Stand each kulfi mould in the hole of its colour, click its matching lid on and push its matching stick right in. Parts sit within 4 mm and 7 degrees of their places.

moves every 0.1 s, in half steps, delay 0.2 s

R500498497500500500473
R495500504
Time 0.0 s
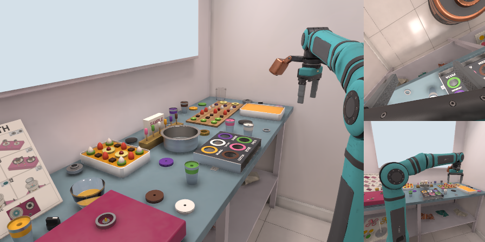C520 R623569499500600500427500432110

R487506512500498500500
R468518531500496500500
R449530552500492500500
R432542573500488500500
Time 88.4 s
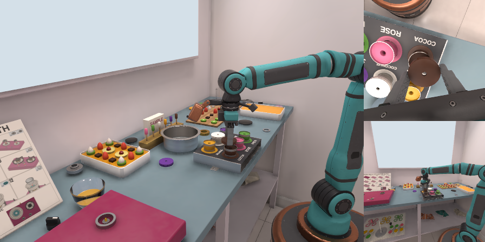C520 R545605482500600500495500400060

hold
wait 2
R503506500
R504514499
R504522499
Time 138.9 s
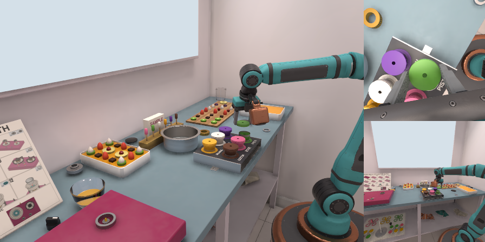C520 R567603522497597525599500514060

hold
hold
hold
hold
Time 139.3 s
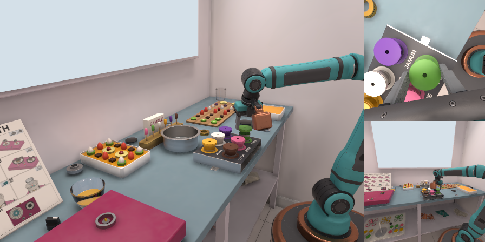C520 R568606519497597524599500514060

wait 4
R501506502
R501516502
R503524500
R503528500
R503530500
R503530500
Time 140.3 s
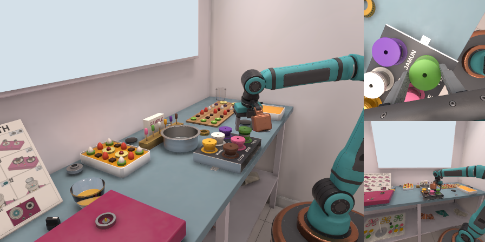C520 R568609519497597524599500514060

R501530502
R501536504502500499500
R501528502
hold
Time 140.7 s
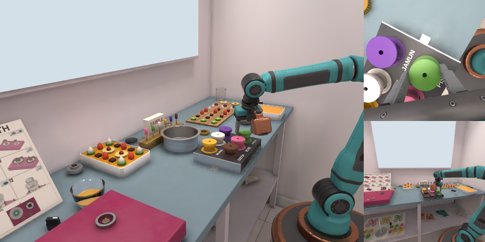C520 R568611520496597524599501513060

hold
R501514504
R501502504499500498511
R501500504
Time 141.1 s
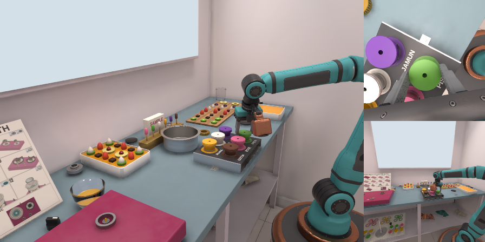C520 R568611519496597524599501514060

R501496502
R503490498
hold
R503484498
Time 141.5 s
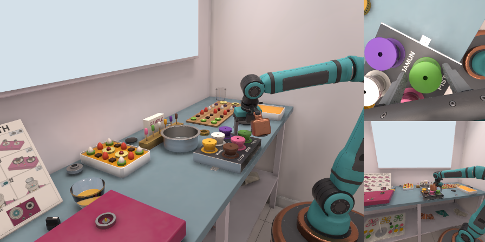C520 R568612520497597524599500514071

R500472500
R494454505497502500500
R482442513496506501500
R458442531494512499500
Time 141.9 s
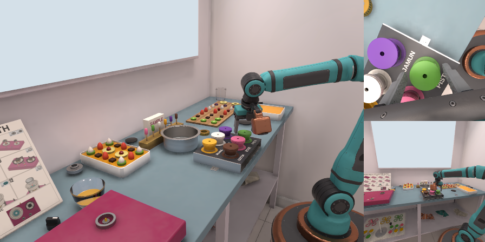C520 R567607520497597523599500513071

R434452552494516499500
R411468568493518500500
R398482578493518500500
R393490581493518500500
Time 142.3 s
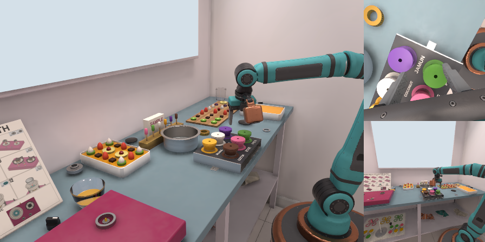C520 R556600529499598519600500505071

R395494583493520500466
R393496584493520500500
R393496584491520502500
R393496584491518502500
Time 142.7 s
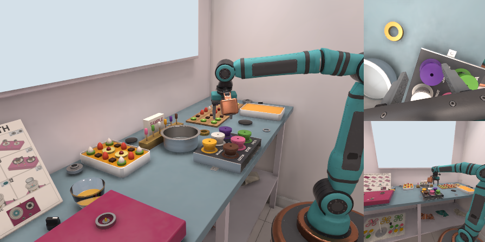C520 R539599542501599514600500494037

R393496584491518502500
R395496583492520503500
R393496584494520502500
R395496583492520503500
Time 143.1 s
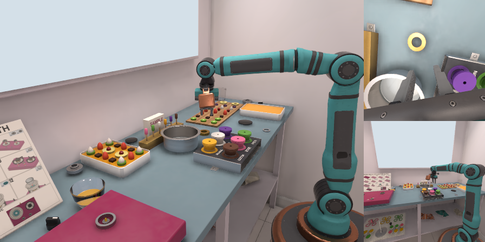C520 R521599556502600509598500483037

R393496584492520503500
R393498584492520503500
R393498581492518503500
R401506575492518503500
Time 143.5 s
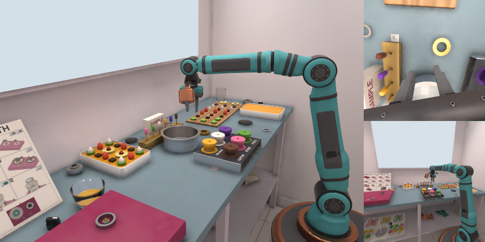C520 R506599568501600505596500473037

R413514567494516502500
R440522550495512504500
R464524529497508502500
R487516512
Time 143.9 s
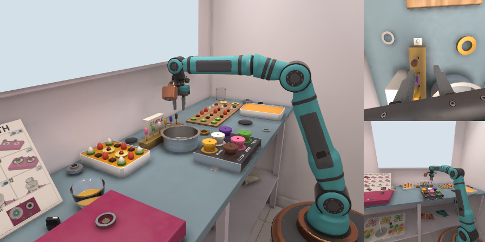C520 R491601580501600500593499464037

R497508502
hold
hold
R503498500
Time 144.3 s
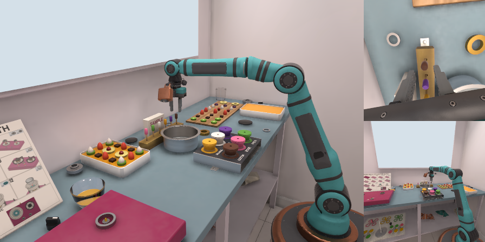C520 R489603581500600500593500462037

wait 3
R504496499
hold
hold
R506504501
R506514501
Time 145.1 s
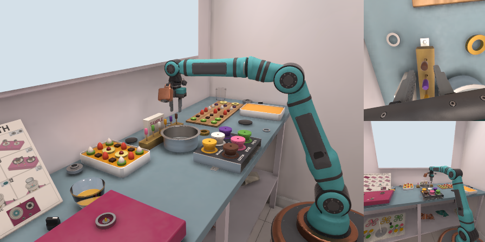C520 R489603581500600500593500463037

R506532501
R503542500
R503544500
R503534500
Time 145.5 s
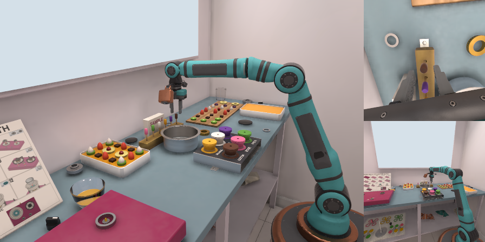C520 R489609581500600500593500462037

R503518500
hold
R503500500
R503498500500500500463
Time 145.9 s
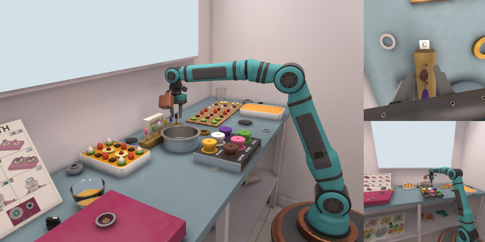C520 R489612582500600500593500462037

hold
hold
hold
hold
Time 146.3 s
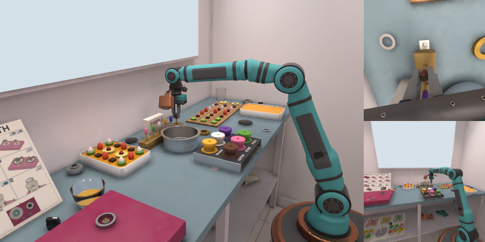C520 R489613582500600500593500463014

hold
R503484500
R503466500
R502434499
R505408494
R518392474
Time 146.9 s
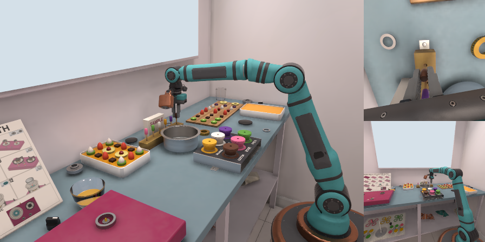C520 R489610582500600500593500463014

R533392451
R551408420
R563428396
R572450382
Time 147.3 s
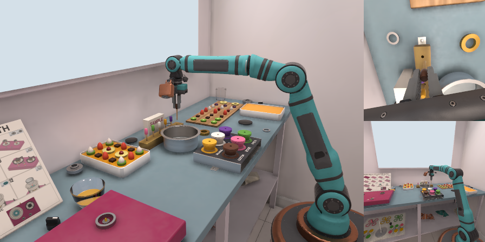C520 R492594577500600500593500462014

R577466376
R579478375
R578484373
R578486373
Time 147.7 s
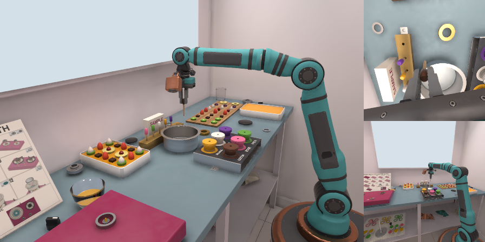C520 R504586556500600500593500463014

R578488373
R579488372
R579488372
R579486372
